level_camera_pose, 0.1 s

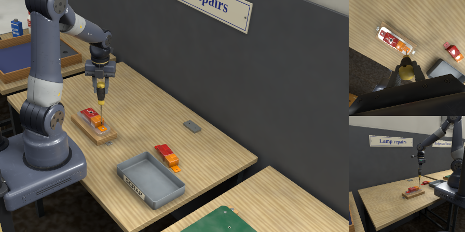R -221 893 1421, 0 100 1, 100 0 1, 31. Base. Camera 1136, 4 57 82, 100 -8 0
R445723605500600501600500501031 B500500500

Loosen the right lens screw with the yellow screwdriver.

R446727605500600501598500479022
